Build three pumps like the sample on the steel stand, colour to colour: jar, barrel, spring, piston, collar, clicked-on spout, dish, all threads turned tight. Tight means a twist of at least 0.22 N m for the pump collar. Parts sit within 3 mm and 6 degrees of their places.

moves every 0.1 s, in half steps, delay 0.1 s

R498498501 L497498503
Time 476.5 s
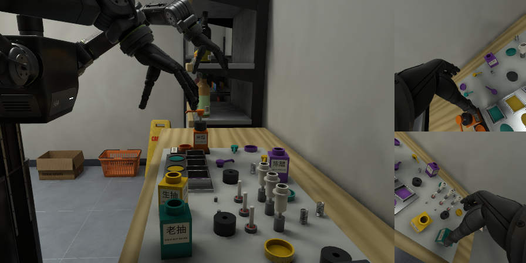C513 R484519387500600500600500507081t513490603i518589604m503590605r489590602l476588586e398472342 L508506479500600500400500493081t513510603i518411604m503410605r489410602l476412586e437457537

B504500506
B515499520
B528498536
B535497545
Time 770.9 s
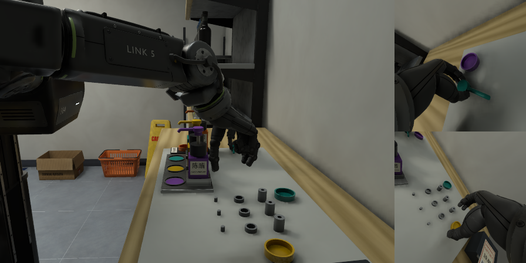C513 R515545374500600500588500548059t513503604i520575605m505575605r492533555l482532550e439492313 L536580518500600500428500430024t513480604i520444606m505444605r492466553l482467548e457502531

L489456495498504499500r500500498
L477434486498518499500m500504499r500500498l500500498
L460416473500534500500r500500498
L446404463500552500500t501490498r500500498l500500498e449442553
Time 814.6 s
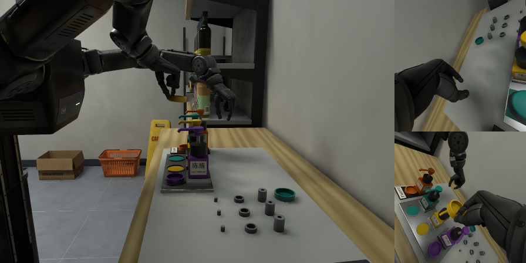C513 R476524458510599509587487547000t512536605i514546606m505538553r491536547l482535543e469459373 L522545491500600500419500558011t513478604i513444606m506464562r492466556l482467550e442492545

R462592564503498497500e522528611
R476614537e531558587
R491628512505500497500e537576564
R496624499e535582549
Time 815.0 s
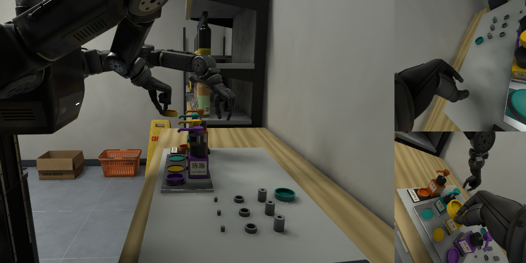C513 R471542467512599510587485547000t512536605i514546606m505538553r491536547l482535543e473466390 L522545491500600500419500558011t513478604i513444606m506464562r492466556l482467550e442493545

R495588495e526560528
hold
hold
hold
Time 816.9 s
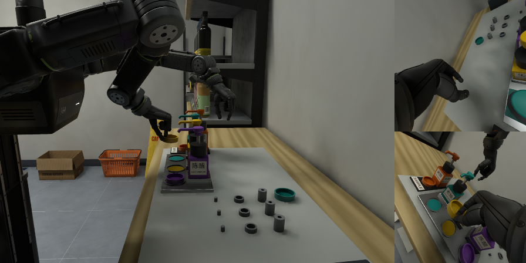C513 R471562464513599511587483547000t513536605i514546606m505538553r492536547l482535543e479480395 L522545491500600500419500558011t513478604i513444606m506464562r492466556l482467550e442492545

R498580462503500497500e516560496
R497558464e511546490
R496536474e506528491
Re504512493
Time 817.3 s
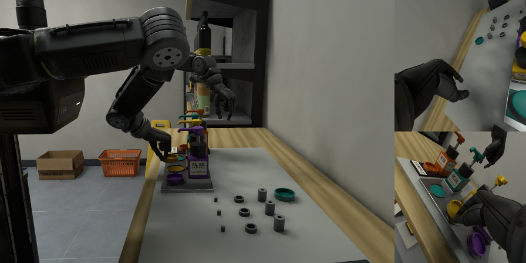C513 R471573458514598513586481547000t513536605i514546606m505538553r492536547l482535543e481489394 L522545491500600500419500558011t513478604i513444606m506464562r492466556l482467550e442492546

R498506493
hold
hold
hold
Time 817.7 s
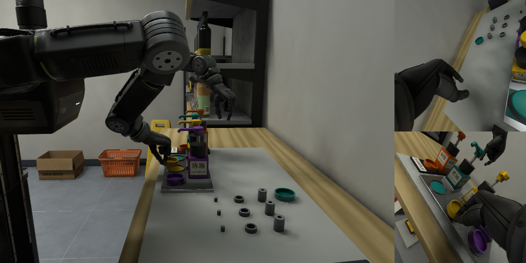C513 R471574458514598513586482547000t513536605i514546606m505538553r492536547l482535543e481490394 L522545491500600500419500558011t513478604i513444606m506464562r492466556l482467550e442492546

R507502496498498499500
R516506496494498498500
R521510497492498500500
R520512501493500504500e503506490
R512512503495500505500e503520488
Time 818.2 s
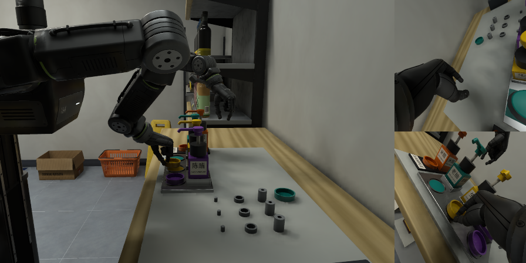C513 R474576458514599509586483548000t513536605i514546606m505538553r492536547l482535543e481490393 L522545491500600500419500558011t513478604i513444606m506464562r492466556l482467550e442492545

R506510502e504526486
R505506497
R506502493
R504500493502500499500
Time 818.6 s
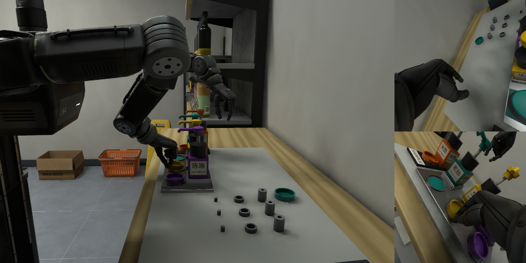C513 R476578458512599507586486548000t513536605i514546606m505538553r492536547l482535543e482493391 L522545491500600500419500558011t513478604i513444606m506464562r492466556l482467550e442493546

R501500496503500497500
R498502499506500493500
R496504501506500491500
R494504498506500491500
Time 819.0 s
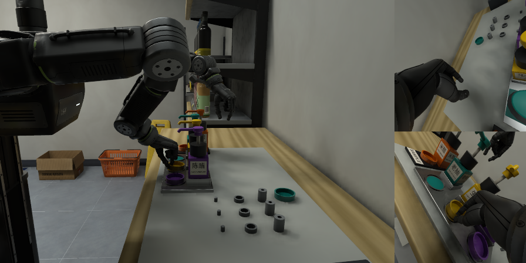C513 R476578458514598510586483548000t513535605i514546606m505538553r492536547l482535543e482494391 L522545491500600500419500558011t513478604i513444606m506464562r492466556l482467550e442493546

R493504496506500491500
R495504497506500493500
hold
hold
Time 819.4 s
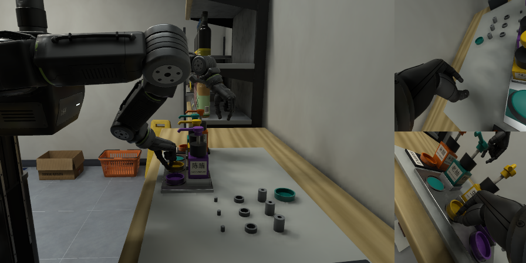C513 R476579458519597513585477547000t513535605i514546606m505538553r492536547l482535543e482497391 L522545491500600500419500558011t513478604i513444606m506464562r492466556l482467550e442493546

hold
hold
hold
Rt501505499i501494498 L511498499
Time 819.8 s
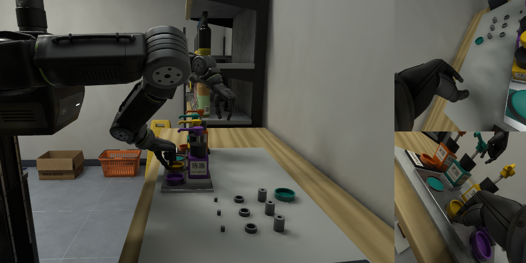C513 R476579458519597513585477547000t513535605i514546606m505538553r492536547l482535543e482497391 L522545491500600500419500558011t513478604i513444606m506464562r492466556l482467550e442493546

Rt501500500i500499500 L524498502
Rt500499500i500501500 L538498504
Rt500498500i500502500 L544500505e530500473
Rt500498500 L540500504e528500474
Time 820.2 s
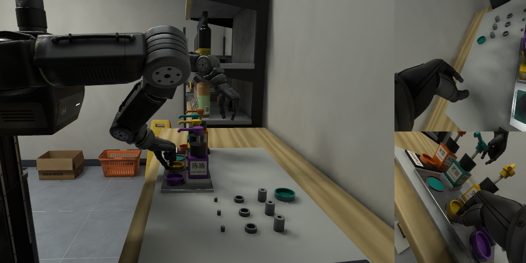C513 R476579458519597513585477547000t512534605i514548606m505538553r492536547l482535543e482497391 L528545492500600500419500559011t513478604i513444606m506464562r492466556l482467550e445494543

R499496498t500497500i499503500 L531498502
R497478497t500491499i499508499m500499503r500498502l500500501 L516498500
R492456498t500489499i499509499r500499502l500498505
R478436496t500491500i499506500m500499506r500498505l500499504e496452493
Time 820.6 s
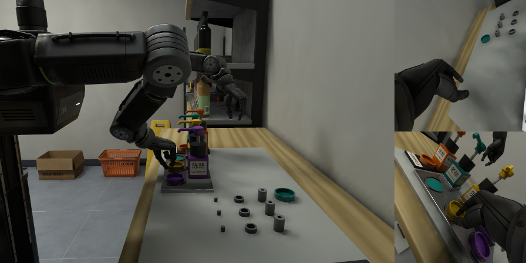C513 R476576458519597513585477547006t512527604i513554605m505537555r492535549l482534544e482495390 L532545492500600500419500559011t513478604i513444606m506464562r492466556l482467550e448493540

R464422497m500500503r500500504l500499502e492442498
R468402498498500501500t500499500m500500502r500499503l501499502e489424487
R480384497m500500502r500500502l501499503e480404474
R492372498497498503500r500500502l501499502e463372469
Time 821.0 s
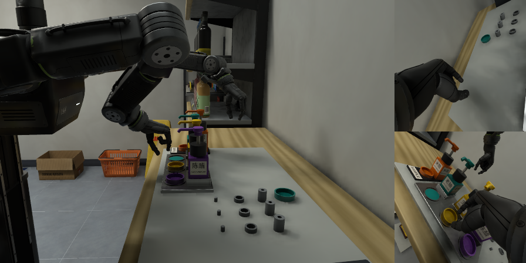C513 R471560457519597513585478547012t512523605i512557606m505537558r492534553l482533548e480482388 L532545493500600500419500558011t513478604i513444606m506464562r492466556l482467550e448494540

R497368497497498503500r500500502l500500502e453366459
R506368493497498505500m500500502e447382442
R518376486497498505500r500500501e450410423
R549406470m500500502e466454402
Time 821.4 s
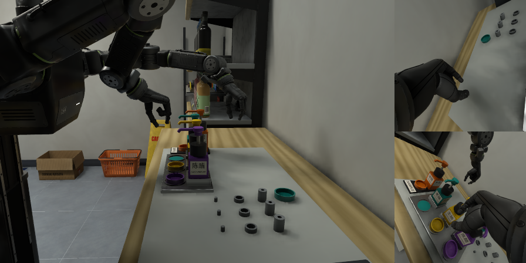C513 R472538457516598511585481549011t512523604i513557606m505536561r492534555l482533550e472462380 L532545493500600500419500558011t513478604i513444606m506464562r492466556l482467550e448494540

R581440451499496504500m500500502e482498390
R605472439499498504500
R615490433497498505500
R617498432497498503500
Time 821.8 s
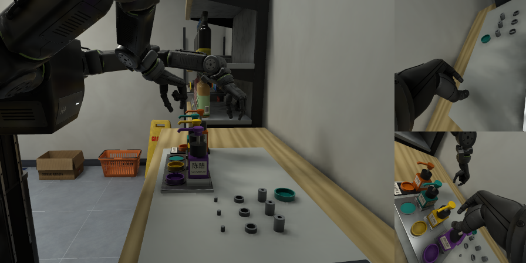C513 R488530448513599510585484550011t512523604i513557606m505536562r492534555l482533550e469463361 L533545492500600500419500558011t513478604i513444606m506464562r492466556l482467550e448493540

R615500433497498503500e487526432
R614500435497498503500e488522445
R615498433497498503500e491518463
R615498433497498503500e496518474
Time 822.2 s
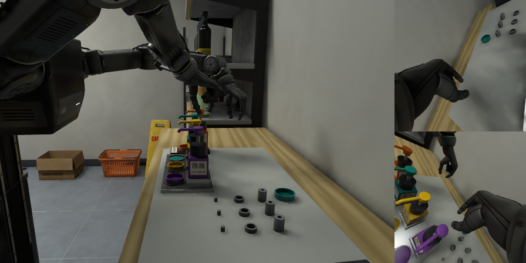C513 R509530437510599508585488552011t512523604i513557606m505536562r492534555l482533550e467467351 L532545492500600500419500558011t513478604i513444606m506464562r492466556l482467550e448493540

R615498433
R615498433496498501500
R614498435496498501500
R614498435495498503500
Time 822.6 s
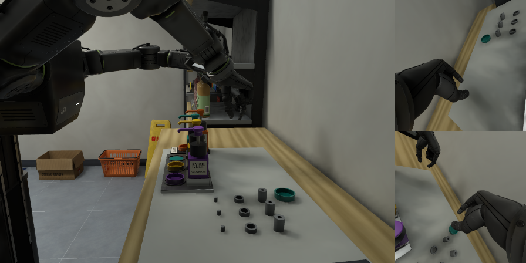C513 R529530426507600506584490553011t512523604i513557606m505536562r492534555l482533550e468471348 L532545492500600500419500558011t513478604i513444606m506464562r492466556l482467550e448493540

R612504437
R602526442497498503500
R585556452497498503500e533556525
R554590469497498503500
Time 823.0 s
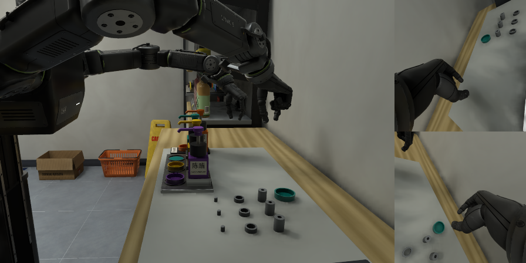C513 R548534416505600505584494554011t512523604i513557606m505536562r492534555l482533550e472479350 L532545492500600500419500558011t513478604i513444606m506464562r492466556l482467550e448493540

R526614486495498503500
R505628497
R497630503495498503500e524562527
R495620503e520558526
